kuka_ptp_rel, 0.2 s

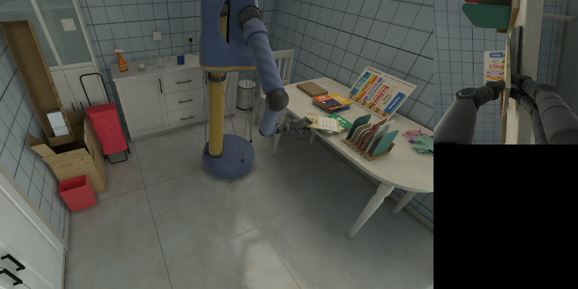R joints 29 63 -111 102 75 0 -124, 562 -389 789, 95 31 -4, -4 1 -100, 1, tips 0 -10 176, 15 13 178, -15 13 178. Torso joints 817. Base. Camera -89 -1807 1754, -2 77 -64, 100 3 1

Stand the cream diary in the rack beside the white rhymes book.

PTP_REL {A1 2.86, A2 5.89, A3 1.49, A4 8.00, A5 -9.80, A6 -4.70, A7 3.00}
GRIP(0.2)
